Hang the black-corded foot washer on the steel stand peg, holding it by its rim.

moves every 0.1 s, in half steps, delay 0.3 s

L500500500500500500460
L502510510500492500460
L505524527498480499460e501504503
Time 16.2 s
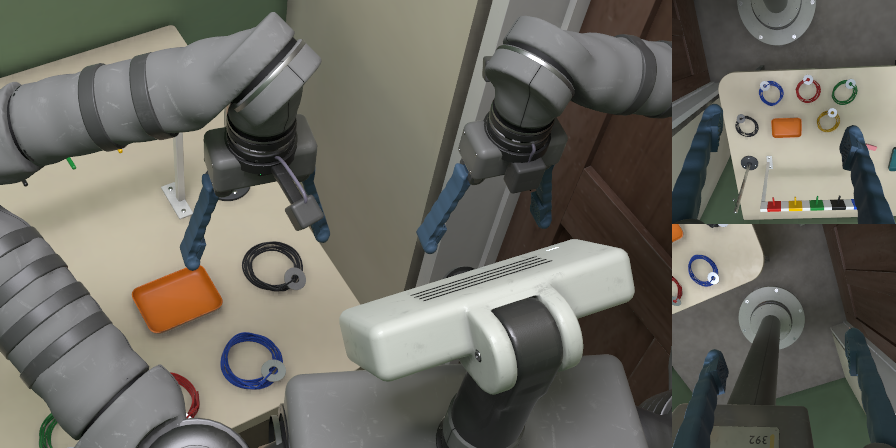C553 R564741429500600500595500531124e641704442 L500732413500600500405500469124e425703405

L511546550497462501500e505516513
L515564572497446501500
L518580585497434501460
L520586590497430501460
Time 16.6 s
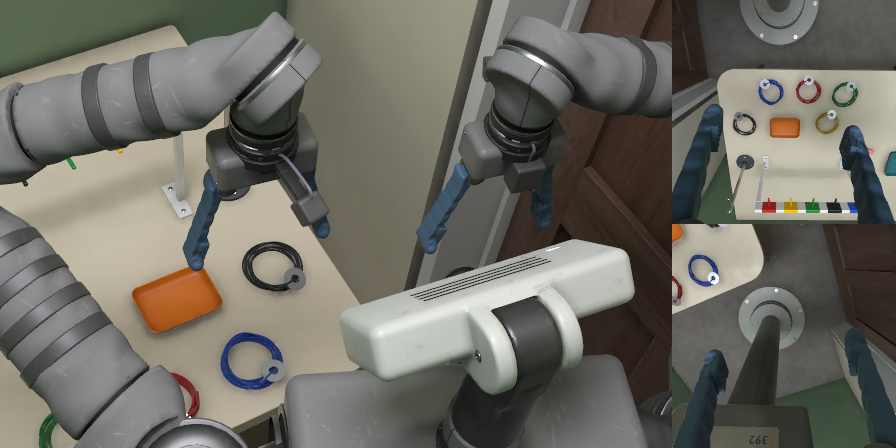C553 R564741429500600500595500531124e641704442 L501736417500600499409499458106e425704406

L518590589497430501460
L518590589497430501460
L519592588497428501460
L518594585498428499500e525580535
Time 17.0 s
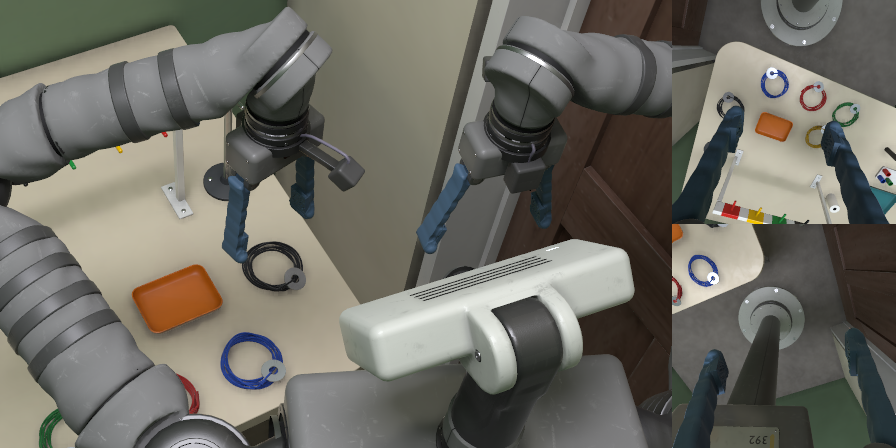C553 R564741429500600500595500531124e641704442 L504751433500600495435496424073e429714413

L517598582498430499500e525584530
L516600580497430501500e527586527
L516602575497428501500
L518606571499428502500
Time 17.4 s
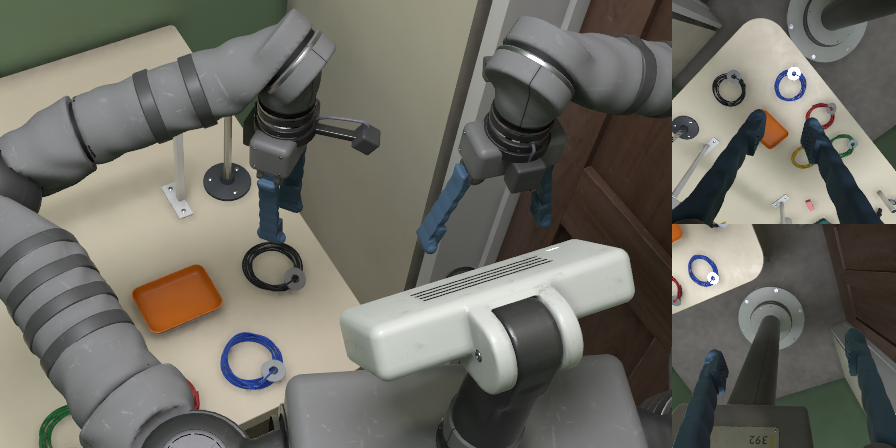C553 R564741429500600500595500531124e641704442 L508768449502600493474493404033e434727420

L514608567499428502500
L514612563497430501500
L513614555497430501500
L512618548497428501500
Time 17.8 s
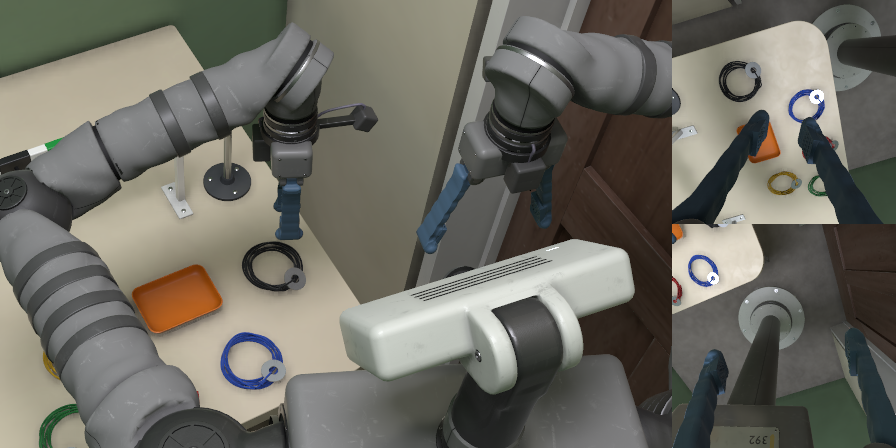C553 R564741429500600500595500531124e641704442 L511788462504600491519490402033e439742424

L510612538499432502500
L506602528500440500500
L503582517500452500500
L502564510500464500500e502538487
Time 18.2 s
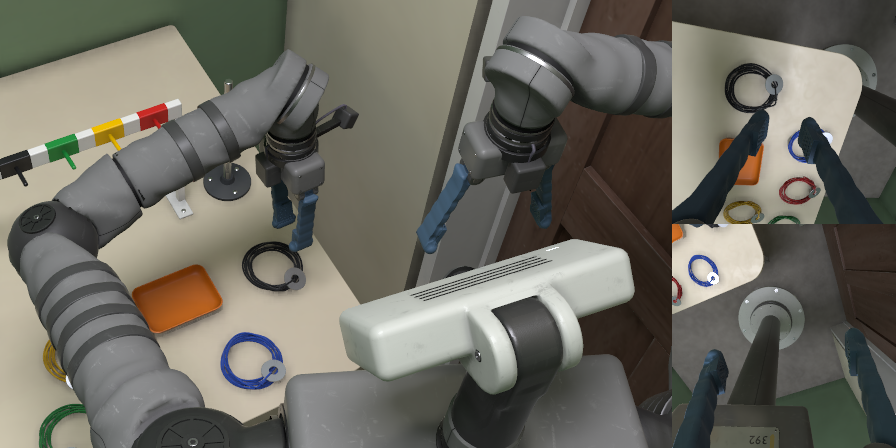C553 R564741429500600500595500531124e641704442 L513809471507599490559488420033e445757424

L500540504500478500500e499518493
L500520500e497506496
L500506500502496501500
hold
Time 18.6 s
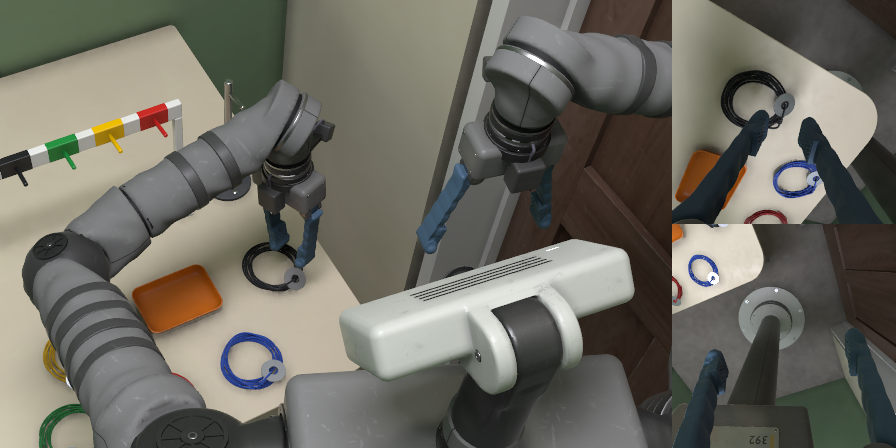C553 R564741429500600500595500531124e641704442 L513821473509599492577487438033e446765422

hold
L500504500
L503526499501498498500
L504550497
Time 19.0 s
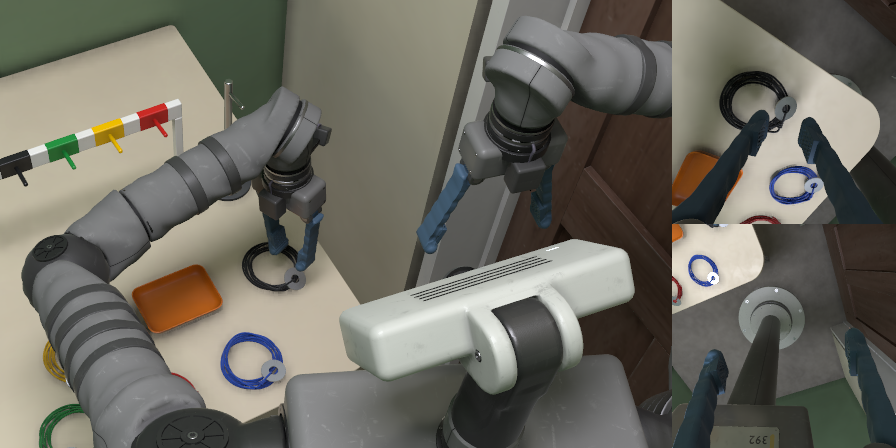C553 R564741429500600500595500531124e641704442 L513822473509599492578488439033e446765422

L504560497500498500500
L504556497500498500500e504514496
L503540499
L503528499
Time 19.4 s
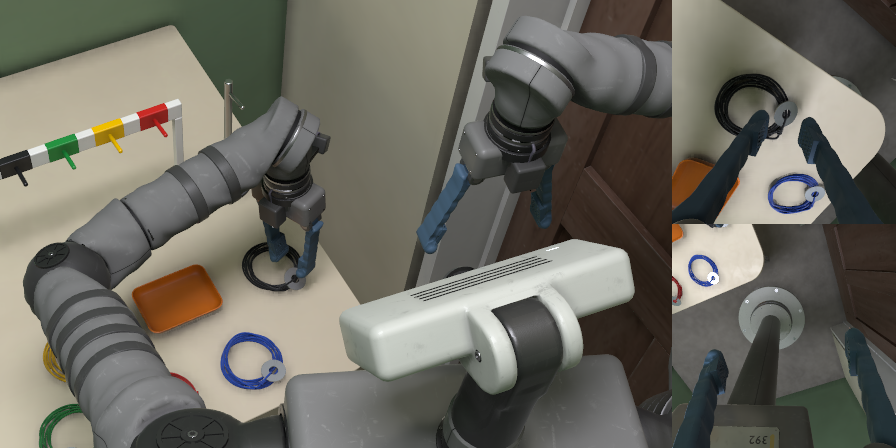C553 R564741429500600500595500531124e641704442 L514829473510599493579488440033e447769420

L503518499
L503512499
L501506498
L500502500
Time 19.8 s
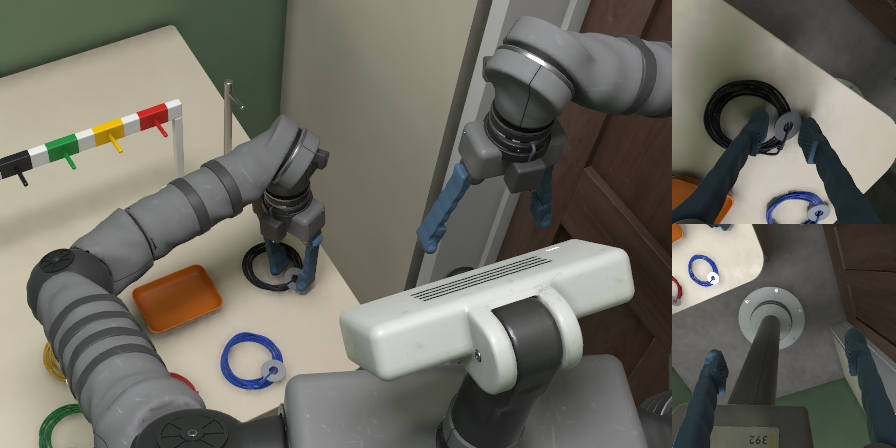C553 R564741429500600500595500531124e641704442 L514835473510599493579488440033e447770420

hold
hold
L500502500500500500478
hold
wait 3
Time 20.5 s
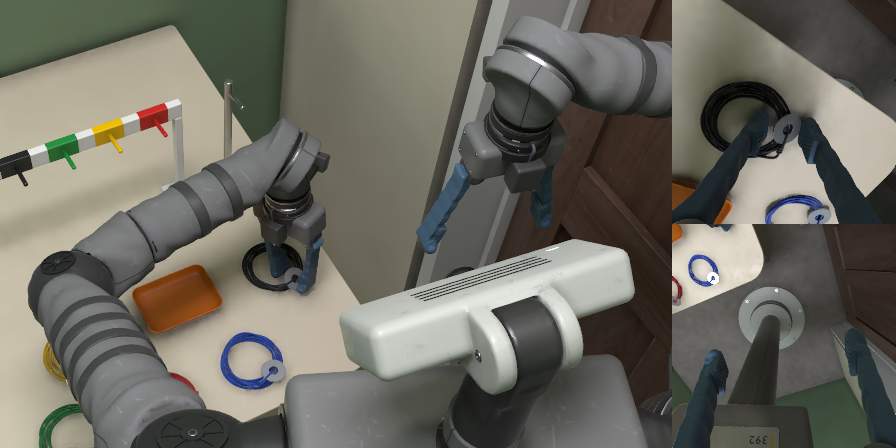C553 R564741429500600500595500531124e641704442 L514836472510599493579488440033e447771420

hold
L501500498
L504492496
L508484493
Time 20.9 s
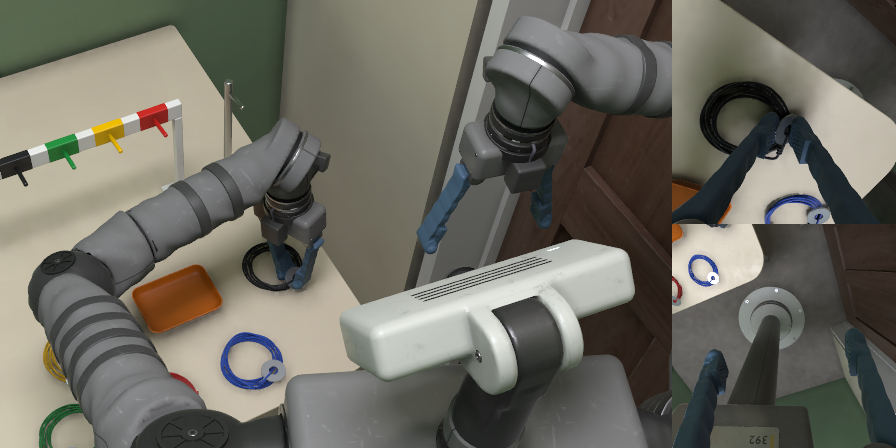C553 R564741429500600500595500531124e641704442 L515836472510599493579488440012e447771420

L511478492
L511480492
hold
hold
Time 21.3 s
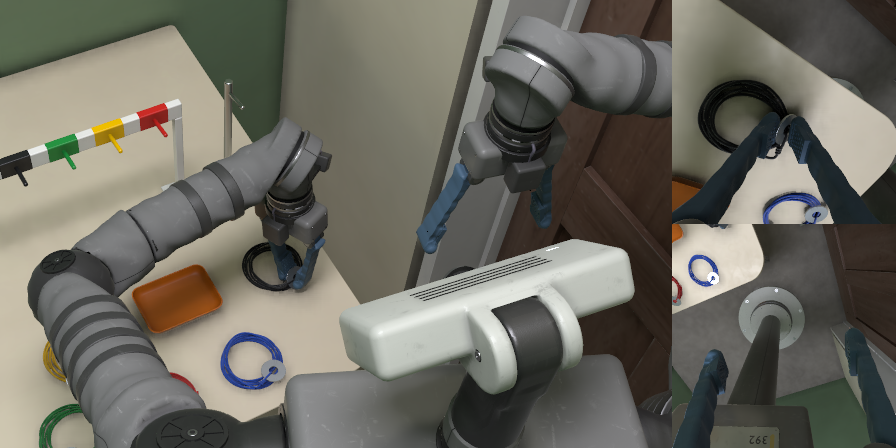C553 R564741429500600500595500531124e641704442 L515835472510599493579488440011e447770420

L500498500
hold
L500500500500500500489
hold
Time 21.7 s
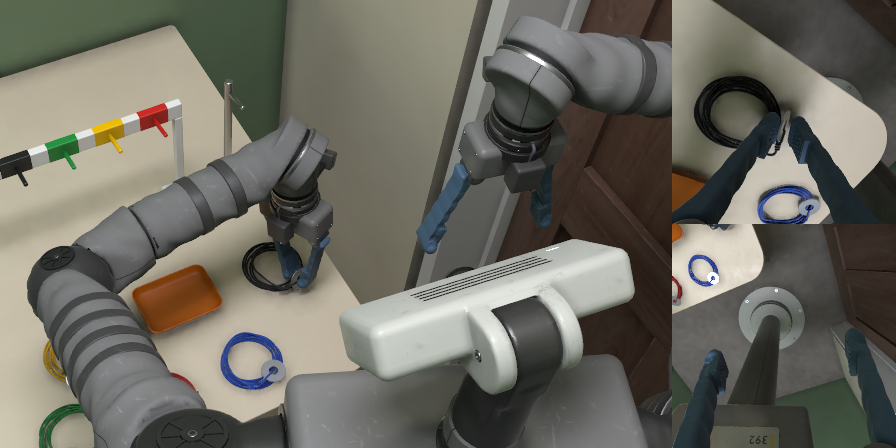C553 R564741429500600500595500531124e641704442 L516832471510599493579488440011e447769421

hold
hold
hold
hold
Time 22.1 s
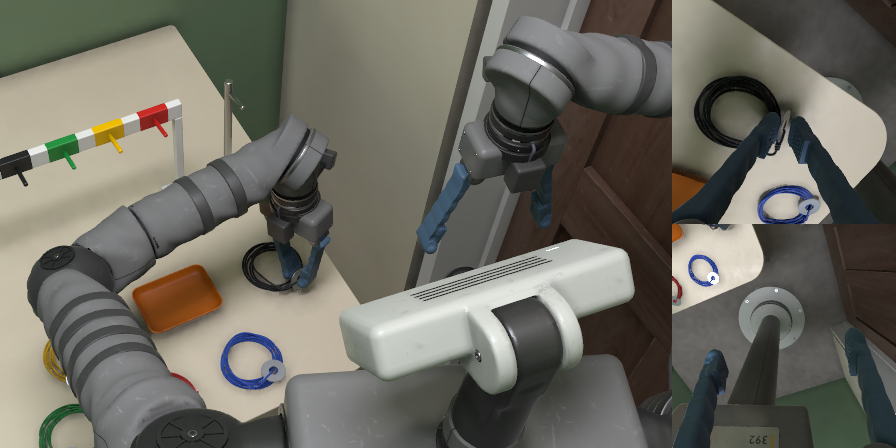C553 R564741429500600500595500531124e641704442 L516832471510599493579488440004e447769421

L500494500
L500474500
L498448504501502498500
L496416507502506496500
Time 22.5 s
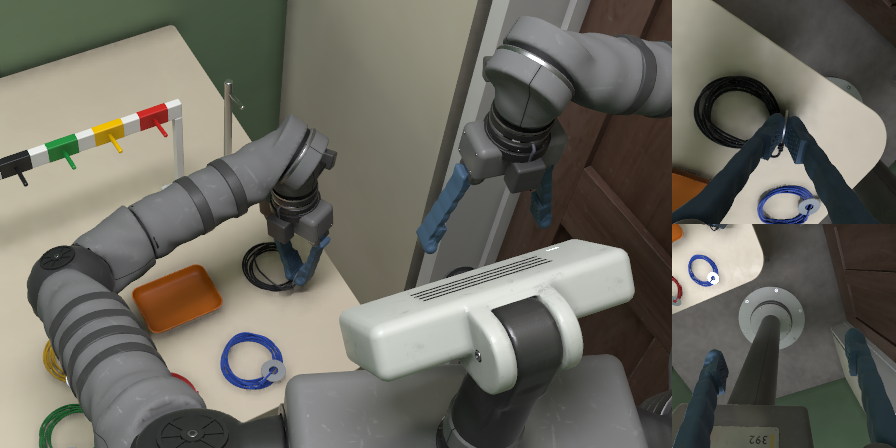C553 R564741429500600500595500531124e641704442 L517832471510599493579488440001e447769421

L493396510503512495500
L488384516505516494500
L484384523505516494500
L478388531505516494500e487438509
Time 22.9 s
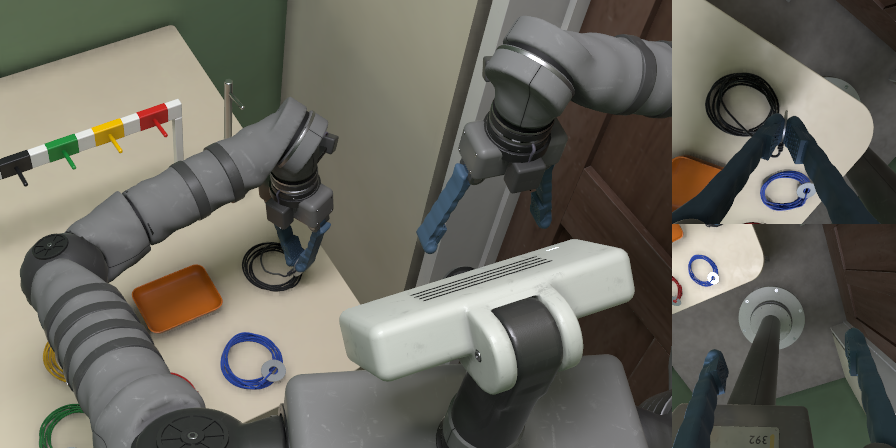C553 R564741429500600500595500531124e641704442 L516821471511599494578488438001e446765422

L472392539505516494500
L464398549505516494500
L458406557505514494500
L452420570505514494500
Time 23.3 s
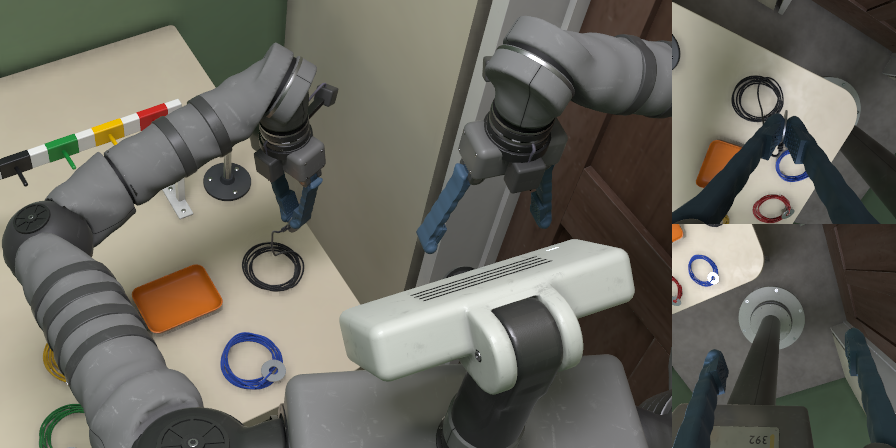C553 R564741429500600500595500531124e641704442 L512798477515599497569487429001e442750424

L448436577507514495500
L450458578507514495500
L456476570507512495500
L465490556506508496500
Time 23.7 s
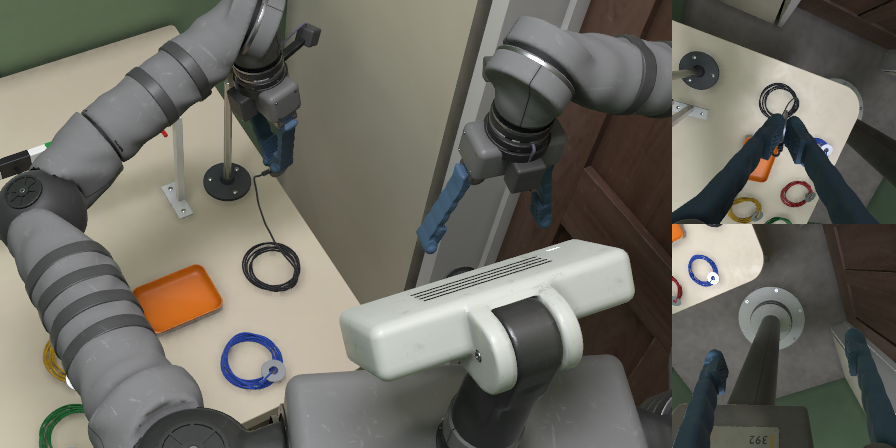C553 R564741429500600500595500531124e641704442 L504783489519598498562487423001e442738426

L475498541505506498500
L487500522
hold
hold
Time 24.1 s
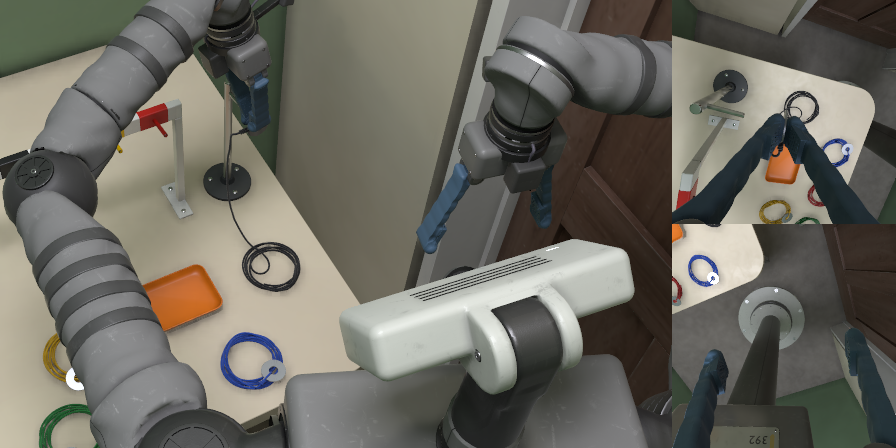C553 R564741429500600500595500531124e641704442 L497779500522598500556487418001e445734428

hold
hold
hold
hold
